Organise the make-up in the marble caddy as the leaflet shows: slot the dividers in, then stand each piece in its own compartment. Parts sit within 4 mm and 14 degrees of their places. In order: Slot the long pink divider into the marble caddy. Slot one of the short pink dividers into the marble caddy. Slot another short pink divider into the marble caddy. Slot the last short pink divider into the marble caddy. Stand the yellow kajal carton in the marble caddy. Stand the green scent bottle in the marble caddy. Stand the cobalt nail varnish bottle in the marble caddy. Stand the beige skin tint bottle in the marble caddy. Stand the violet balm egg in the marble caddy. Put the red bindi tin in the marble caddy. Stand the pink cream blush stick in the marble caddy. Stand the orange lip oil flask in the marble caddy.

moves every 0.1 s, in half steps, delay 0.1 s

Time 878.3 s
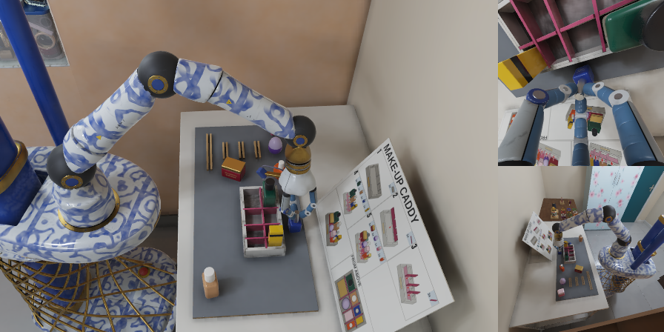C549 R534743417504598483572509569011t500486647i510506647m487507647e457649435

R499472498i489494493
R497452499503502501500m513492493
R495432498503504501500t500509496m513491493
R492410496504506501500
R485398493504508501500
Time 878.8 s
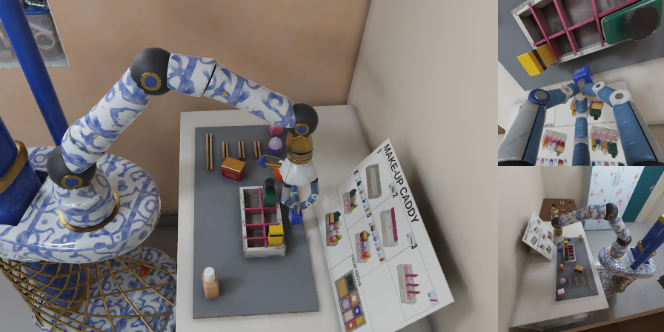C549 R534731416504599484573508568009t500488647i510506647m489507647e455646434

R468402481505510502500t500511495i487493492m514490492
R450420473505510502500t500512494i485492491m515489490
R440460468505508502500t500513493i484491490m517488489
R441498469503506503500
R459520478
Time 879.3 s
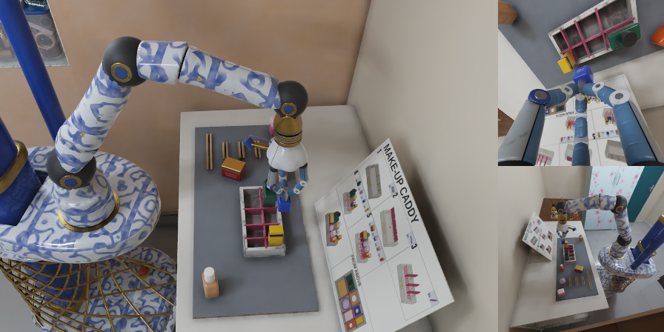C549 R523713411502599488577506563009t500488647i510506646m489507647e444637430

R479524488501502502500
R492516496t500511494i486493491m514490491
Rt500509496i489494494m512491493
hold
hold
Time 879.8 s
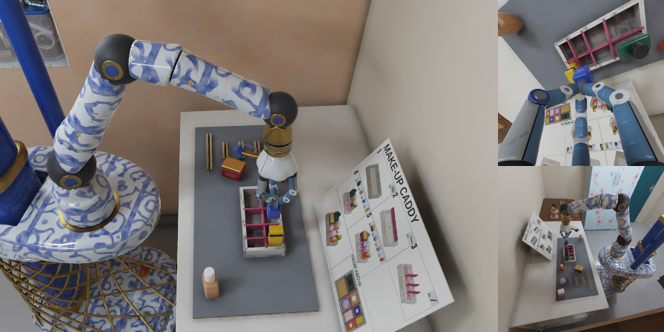C549 R519717409501599489578506562009t500487647i510506647m488507647e440634429

R501508502497502497500t500510495i489495493
R499518504494504494500
R499532504
R501544502
R500552500
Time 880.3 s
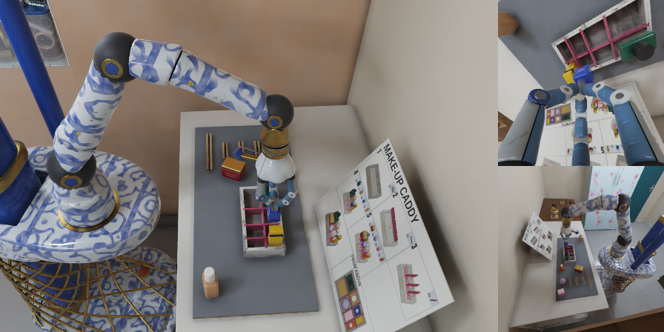C549 R519722409504599486579506561009t500487647i510506646m488507647e440634430

R500550500t500511495i487493493m514490492
R500540500499500498500t500512493i486492491m515489490
R499532498t500513493i484492490m517488489
R498524501t500512494i486493491m515489490e507506508
R498522501t500509496i489495494m512491493
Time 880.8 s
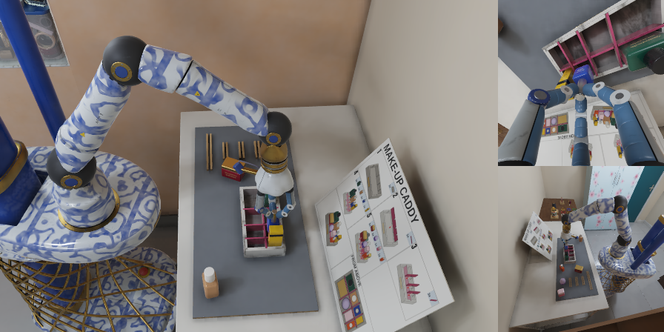C549 R519733409504599486580506560009t500488646i510506646m488507647e443636430

R500524500
R499526498
R500526500
R500522500
R500516500
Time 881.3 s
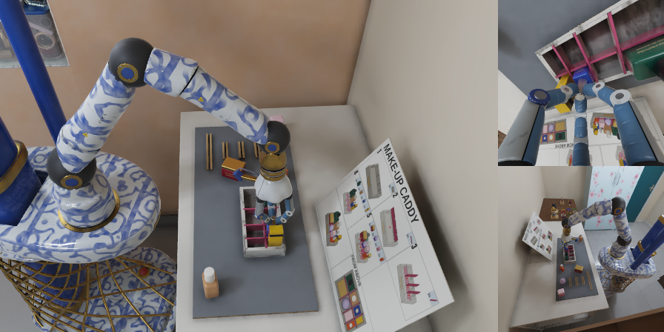C549 R519739409504599486580505560009t500487647i510506646m488507647e446638431

R500510500
hold
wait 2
Rt500505498i494497497m506495497
R500502500500502500500t500499500i499500500m501500500
Ri501500500m499500500
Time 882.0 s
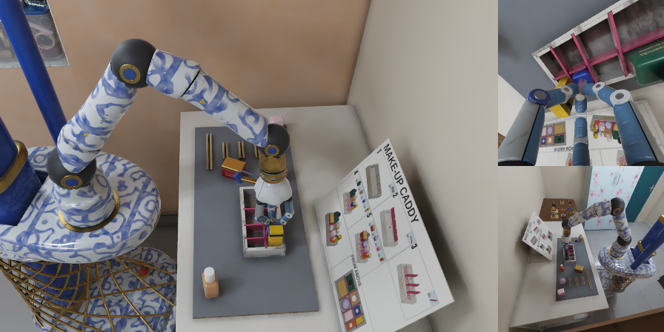C549 R519741409504599486580505560010t500487647i510506646m488507647e447639432

Rt500498500i501501500m499501500
R499500498t500498500i502501500m498501500
R499494498t500497500i503502500
R500476500500498500500t500492500i508505500m493504499
R499456498499500498500t500491500i509505500m492504499
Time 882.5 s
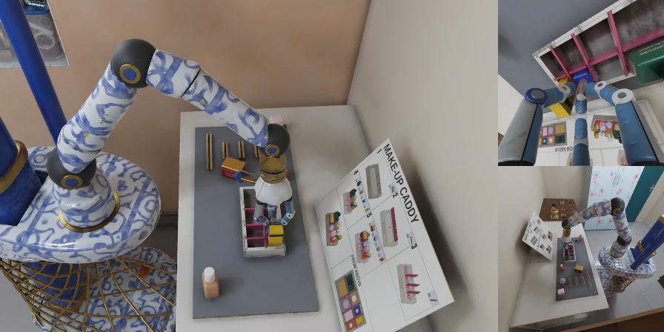C549 R519740409504599486580505560017t500483647i513508647m485509648e447639432

R502438482503504490500
R508430461506510479500
R512446424509520459500m499501500
R510468393510528444500
R489484375508534449500
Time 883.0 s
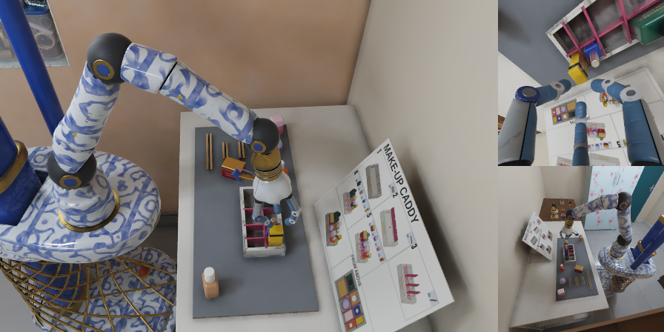C549 R521727398523597489584485551034t500475647i522512647m478513647e437633427

R462488376507536466500
R427492398513534489500
R397494421521528506500
R379498450525522511500
R375502469523518507500
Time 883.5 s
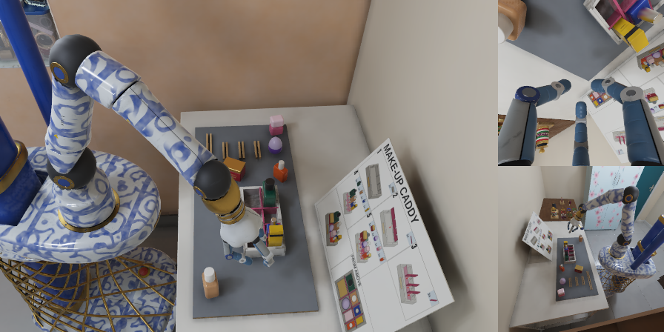C549 R506724373536593491591466523034t500475647i522512647m478513647e424628417

R385508484520514504500
R403512493517510500500
R430518501513508500500
R453520504508506499500
R476514504
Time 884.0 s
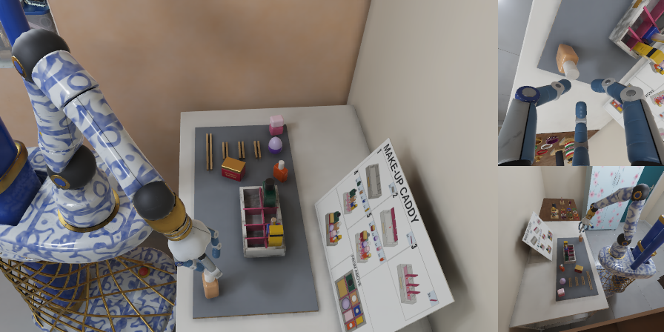C549 R481727370536593502593464508034t500475647i522512647m478513647e410624416

hold
hold
hold
R505516502503498501500
R508532504
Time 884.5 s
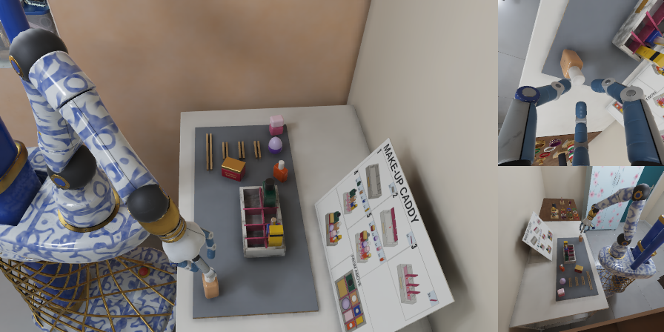C549 R479728370536593502593464507034t500475647i522512647m478513647e408624416

R507542502
R501540502500498500500
R501532502
R500522500
R500512500
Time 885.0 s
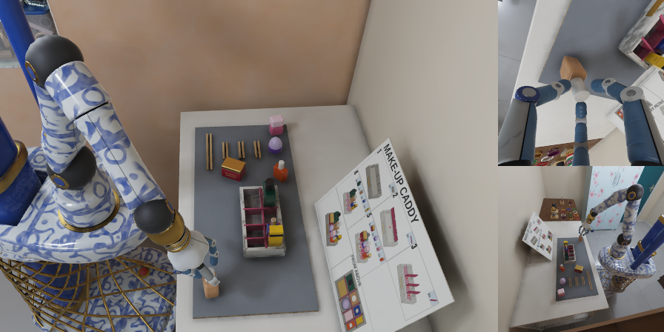C549 R481738371535594504593465508034t500475647i522512647m478513647e416626413

hold
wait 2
Rt500506500i496498500m505497500
hold
Rt500506500i496498500
Rt500506500i495497500m505497500
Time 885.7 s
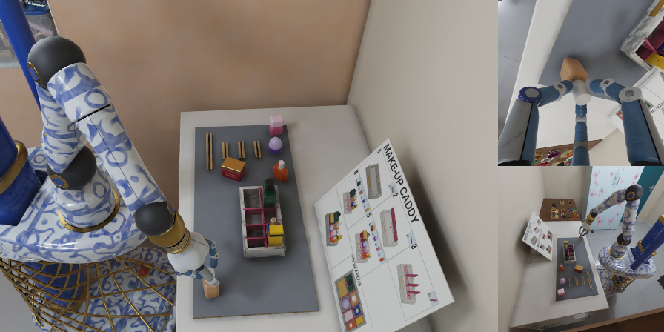C549 R481739371535593504593465508027t500479647i519511647m481511647e417626413

Rt500501500m501499500
Ri495497500
Rt500505498i496498498m506496497
Rt500511495i491495495m512493494
R500498500t500513495i489494494m514492493
R500494500t500511495i489494494
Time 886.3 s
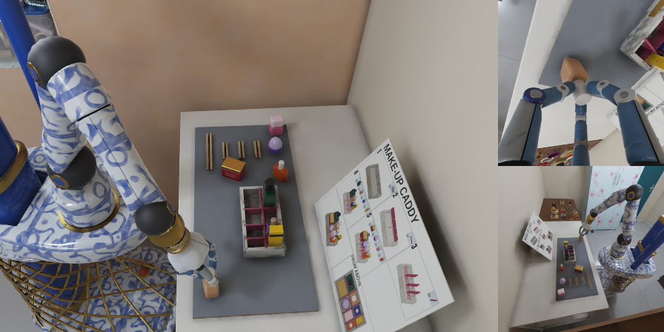C549 R481739371535593504593465508021t500483647i516509647m483510647e417626413

R501484504
R507474508500502500500
R519460523501504502500
R531450540501504502500i488493494m514491493
R546444560501506502500t500512495i487493493m515490492
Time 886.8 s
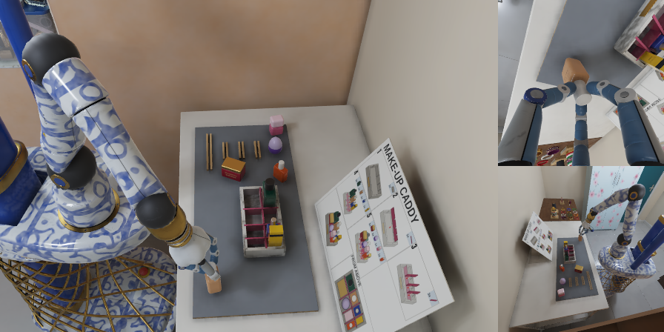C549 R482734373535594504593465506020t500484647i515509646m483510647e413625415

R558444577501508504500t500513494i485492492m517490491
R568446589499510504500t500514493i484491491m518490490
R572448594500510506500
R573450596502510506500
R573452596501510504500
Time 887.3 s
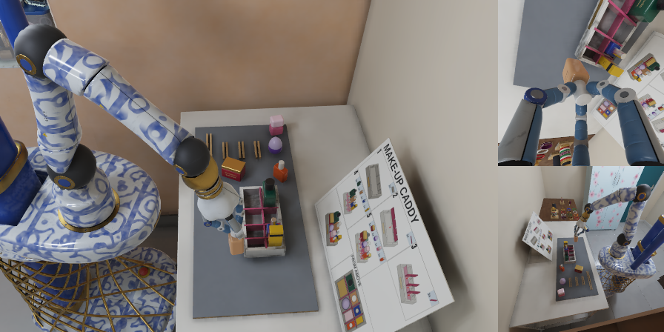C549 R497720393531595500595469500019t500484647i515508646m484510647e410624420

R572460594501510504500
R569468591501510504500
R558490577501508502500
R543512559500506500500e542512524
R527526535
